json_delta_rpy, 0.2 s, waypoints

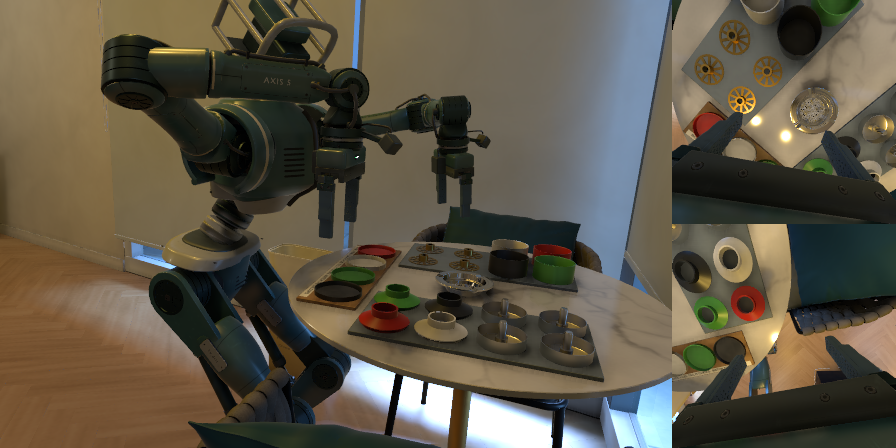R 334 -345 958, 0 0 -100, 0 -100 0, 110. L 467 61 928, 8 10 -99, 54 -84 -4, 110. Base. Camera 599 -1143 1159, -31 92 -24, 94 33 4

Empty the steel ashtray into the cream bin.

{"right": {"position": {"x": 0.1, "y": 0.0, "z": -0.1}}, "left": {"position": {"x": -5.0, "y": 6.2, "z": -4.1}, "rotation": {"roll": 1.3, "pitch": -2.9, "yaw": 13.0}}, "base": {"forward": -0.1, "left": 0.0, "turn_left": 0.0}}
